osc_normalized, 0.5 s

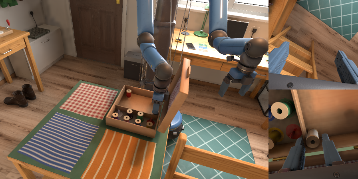R 560 -181 849, 0 0 -100, -92 40 1, 36. L 622 141 995, 0 0 -100, 0 100 0, 94. Base. Camera 1171 -422 1465, -77 15 -62, 13 99 8

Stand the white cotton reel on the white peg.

[-0.001, 0.000, -0.075, 0.000, 0.000, 0.000, 0.23, 0.000, 0.000, 0.000, 0.000, 0.000, 0.000, -1.00, 0.000, 0.000, 0.000]
